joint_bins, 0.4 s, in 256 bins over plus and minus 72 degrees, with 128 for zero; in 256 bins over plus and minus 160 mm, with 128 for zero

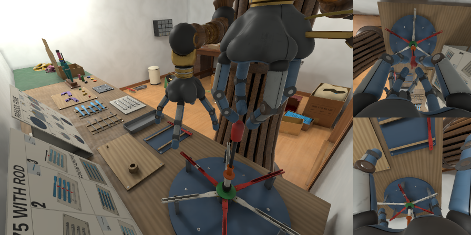R joints 37 -10 -33 100 -5 -91 -105, 474 -228 153, 0 0 -100, -17 99 0, 195, tips 0 -110 179, 145 0 158, 0 109 179, -145 0 159. L joints -12 22 -20 87 7 -107 -122, 621 -32 315, 0 0 -100, 91 42 0, 32, tips 0 26 179, 25 0 179, 0 -26 179, -26 0 179. Torso joints 700. Base. Camera 930 -41 484, -76 -37 -53, -41 91 -5

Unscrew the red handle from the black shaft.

128 128 128 128 128 128 128 229 128 139 128 128 128 128 128 118 128 128 128 128 130 129 123 125 130 130 108 41 128 128 128 128 128 128 128 128 128 128 128 128 128 128 128 128
